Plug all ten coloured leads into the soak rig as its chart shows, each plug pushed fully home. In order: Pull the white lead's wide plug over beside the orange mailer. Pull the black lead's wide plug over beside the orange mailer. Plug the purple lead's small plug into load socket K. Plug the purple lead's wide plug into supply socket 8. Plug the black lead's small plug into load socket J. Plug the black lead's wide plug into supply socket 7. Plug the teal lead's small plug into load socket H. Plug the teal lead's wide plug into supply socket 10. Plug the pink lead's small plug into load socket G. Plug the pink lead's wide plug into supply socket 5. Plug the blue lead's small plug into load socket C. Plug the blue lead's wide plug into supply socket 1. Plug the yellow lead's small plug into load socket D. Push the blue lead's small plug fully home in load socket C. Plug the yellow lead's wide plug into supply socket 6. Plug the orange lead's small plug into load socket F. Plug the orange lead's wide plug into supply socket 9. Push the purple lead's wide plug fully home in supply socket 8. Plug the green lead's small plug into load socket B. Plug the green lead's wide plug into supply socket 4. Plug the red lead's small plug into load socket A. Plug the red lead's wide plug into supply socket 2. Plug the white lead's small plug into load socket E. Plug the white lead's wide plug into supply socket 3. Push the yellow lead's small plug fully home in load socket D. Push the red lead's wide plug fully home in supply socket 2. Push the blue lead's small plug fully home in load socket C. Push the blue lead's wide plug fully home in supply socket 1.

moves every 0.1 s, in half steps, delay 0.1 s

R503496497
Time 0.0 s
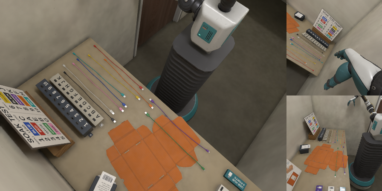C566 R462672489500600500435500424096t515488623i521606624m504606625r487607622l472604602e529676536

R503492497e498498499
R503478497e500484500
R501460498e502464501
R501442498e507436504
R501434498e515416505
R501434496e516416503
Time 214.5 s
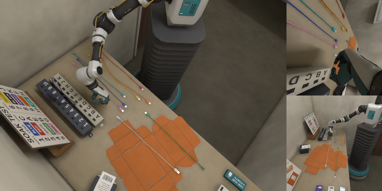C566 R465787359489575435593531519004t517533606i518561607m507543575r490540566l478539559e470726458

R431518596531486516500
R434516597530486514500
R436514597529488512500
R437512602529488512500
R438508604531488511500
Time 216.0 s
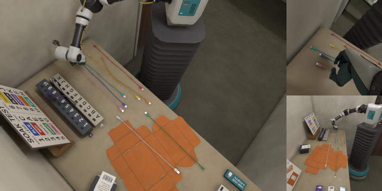C566 R422793433479598497571517569004t517533606i518561607m507543575r490540566l478539559e455701470

R464488611537490505500
R464498596530492507500
R468514577523492507500
R487536546515496502500
R506548517
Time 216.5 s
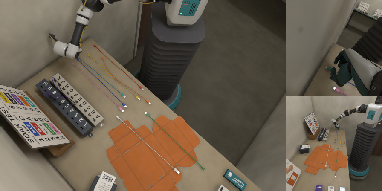C566 R413794457475595519565502576004t517533606i518561607m507543575r490540566l478539559e456703474

R514538500504500500500
R511516495
hold
hold
hold
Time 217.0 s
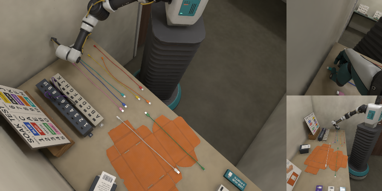C566 R414800458475594521565500576004t517533606i518561607m507543575r490540566l478539559e462716473

hold
hold
hold
R506494498
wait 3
R504502495
R506510491
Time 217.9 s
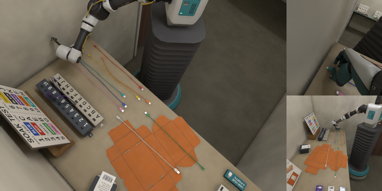C566 R414800457475594521565500576004t517533606i518561607m507543575r490540566l478539559e462716473

R510518489
R510518489
R509518492
R507516496
R504512500
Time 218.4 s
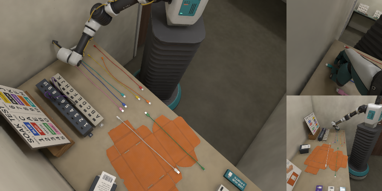C566 R415805455475595521565500576004t517533606i518561607m507543575r490540566l478539559e466722469

R504510500
R503506501
R504504500
Rt500500501
R506502501
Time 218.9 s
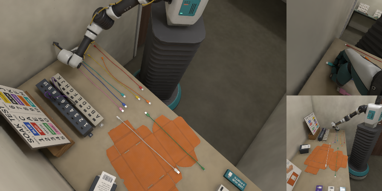C566 R415807455475594521565500576003t518534605i518561607m507543575r490540566l478539559e469725465

Rt500502500i500498500m500500499r500500499
Rt500504499i500496499m500500497r500500497l501500497
Rt501505498i501495498
Rm500500497r500500497
R504494500t500503499i500497499m500500497r500500497l501500498
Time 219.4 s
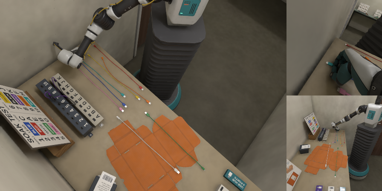C566 R415808455475594521565500576000t518538604i519557605m507543572r490540564l479539557e469725465

R504486500i500498500m500500497l501500498
R503476501500502500500t500502500m500500497r500500497l500500498
R504470502t500501501i500499501m500500497r500500497l500500498
R503462501t500499501i500500501m500500497l500501498
R506454501t500500501m500501498r500501498
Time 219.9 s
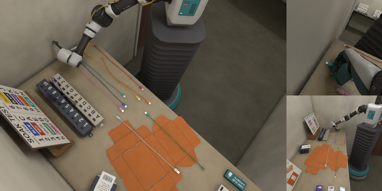C566 R415805455475595521565500576000t518540604i519555606m507543567r490540560l479539554e467723468

R503444501r500502499l500501500
R503440501t500501500i500499500
R503446501t500502500i500498500
R504460500m500500499l500500499
R504476500r499501499l500501499
